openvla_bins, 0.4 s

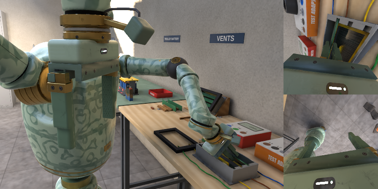R -76 42 334, -1 97 23, -30 22 -93, 110. L 328 219 800, 65 63 42, -67 74 -9, 12. Base. Camera 443, 2 -97 -23

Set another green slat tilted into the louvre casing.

128 128 128 128 128 128 255 115 102 119 123 125 140 28 128 128 128
